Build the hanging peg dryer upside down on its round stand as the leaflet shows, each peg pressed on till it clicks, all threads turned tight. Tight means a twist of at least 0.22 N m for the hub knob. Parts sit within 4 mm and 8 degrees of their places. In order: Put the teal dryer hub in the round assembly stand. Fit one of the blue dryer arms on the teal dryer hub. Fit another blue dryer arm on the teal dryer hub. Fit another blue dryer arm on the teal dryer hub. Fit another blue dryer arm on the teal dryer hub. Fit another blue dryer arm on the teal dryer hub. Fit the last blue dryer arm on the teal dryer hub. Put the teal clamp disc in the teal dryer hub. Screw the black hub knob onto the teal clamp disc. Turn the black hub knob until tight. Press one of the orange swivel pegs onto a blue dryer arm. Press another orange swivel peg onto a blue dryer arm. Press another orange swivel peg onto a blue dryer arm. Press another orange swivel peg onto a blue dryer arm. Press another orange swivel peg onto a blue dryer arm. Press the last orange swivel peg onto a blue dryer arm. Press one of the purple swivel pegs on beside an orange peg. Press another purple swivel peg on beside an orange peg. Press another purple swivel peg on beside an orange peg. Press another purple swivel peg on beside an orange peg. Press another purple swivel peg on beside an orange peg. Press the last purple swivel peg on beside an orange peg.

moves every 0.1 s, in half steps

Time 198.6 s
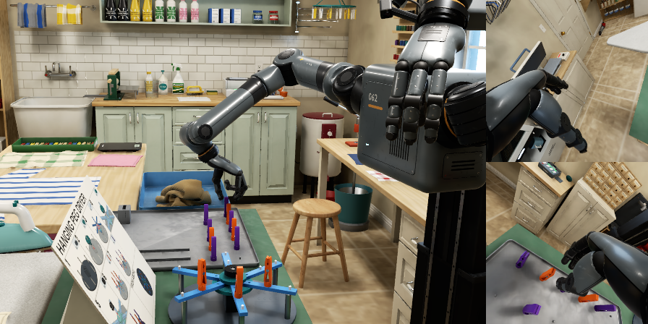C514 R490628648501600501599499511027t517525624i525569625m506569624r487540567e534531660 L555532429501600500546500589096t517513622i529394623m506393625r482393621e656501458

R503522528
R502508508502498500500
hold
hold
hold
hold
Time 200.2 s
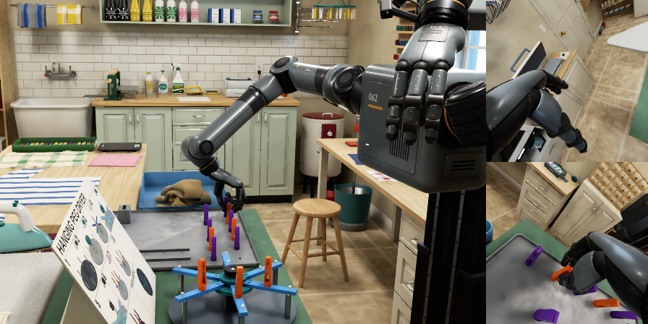C514 R490638650501600502599499513016t517532623i525564624m506564624r487540567e532536659 L555532428501600500546500589096t517513622i529394623m506393625r482393621e656501458

hold
Rt500498500
Rt500506500i499495500m500495500
R500500500
Ri499494500m500494500
Rt500506500i499494500m500494500
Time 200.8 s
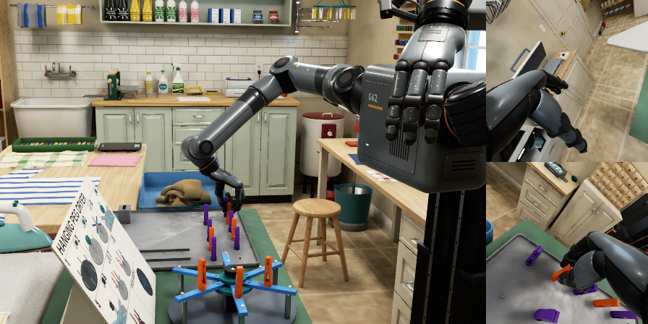C514 R490638650501600502599499513010t517534624i525560625m506560625r487540567e532536659 L555532428501600500546500589096t517513622i529394623m506393625r482393621e656501458

Rt500502499i500498499m500499499
Rt502513495i500495497m500496497r500500499
Rt503523491i499490496m500491495r500500497
Rt504529487i499486495m500487494
R504488499i499485494r500500497
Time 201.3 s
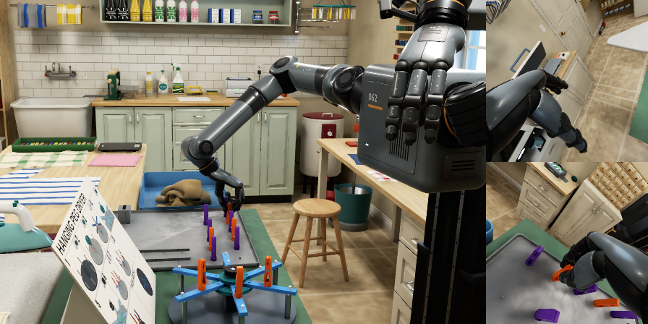C514 R490638650501600502599499513005t516537623i525559625m506558624r487540564e532536659 L555532429501600500546500589096t517513622i529394623m506393625r482393621e656501458

R511466493500502500500t503523491i499486495m500489495r500500497
R525452474500508500500t504514495i499487495m500497499r500500497
R543452447500514500500i499486495m500498499r500500497
R547458423500520500500t504515494i499485494r500500497
R538464409498522499500t505518493i499484494m500496498
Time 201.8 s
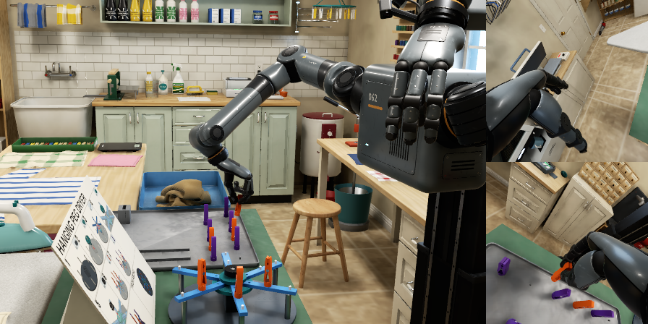C514 R498627639500600502600500503000t515540622i525560625m506553622r487540560e538527661 L555532429501600500546500589096t517513622i529394623m506393625r482393621e656501458

R526470401498524499500t505521491i499482493m500495497r500501498
R519474399500524498500t506522490i498481492
R512476396500526498500t506523490i498480492m500494497r500501499
R508476395498526499500r500501499e479504491
R508478393498528499500e474506488
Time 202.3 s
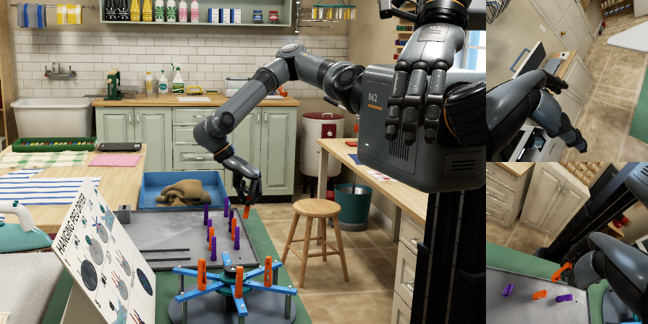C514 R503620612501600502598500480000t515541622i525561625m506553622r487542557e535527660 L555532429501600500546500589096t517513622i529394623m506393625r482393621e656501458

R506480394498528500500
R504482394498528500500
R503482392498528500500
R504484394498528499500
R506486394498528500500i498479491r500501499
